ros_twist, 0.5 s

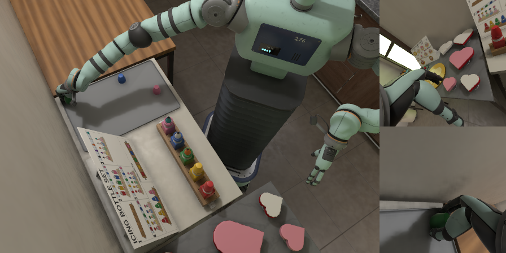R 311 -768 21, 0 0 -100, -1 -100 0, 35, tips 13 15 105, 17 63 106, 3 62 106. L 374 209 245, 0 0 -100, -100 0 0, 81, tips 13 10 103, 18 -89 104, 3 -90 105. Base. Camera 800 -135 1137, -44 -8 -90, -31 95 7

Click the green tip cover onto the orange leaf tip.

right_twist: {linear: {x: 0.000, y: 0.000, z: 0.000}, angular: {x: 0.00, y: 0.00, z: 0.00}}
right_gripper: {position: 0.011}
right_thumb: {thumb_x: 0.006, thumb_y: 0.051, thumb_z: -0.021}
right_index: {index_x: -0.002, index_y: -0.031, index_z: -0.012}
right_middle: {middle_x: 0.002, middle_y: -0.014, middle_z: -0.007}
left_twist: {linear: {x: 0.000, y: 0.000, z: 0.000}, angular: {x: 0.00, y: 0.00, z: 0.00}}
left_gripper: {position: 0.081}
left_thumb: {thumb_x: 0.000, thumb_y: 0.000, thumb_z: 0.000}
left_index: {index_x: 0.000, index_y: 0.000, index_z: 0.000}
left_middle: {middle_x: 0.000, middle_y: 0.000, middle_z: 0.000}
cmd_vel: {linear: {x: 0.000, y: 0.000}, angular: {z: 0.000}}
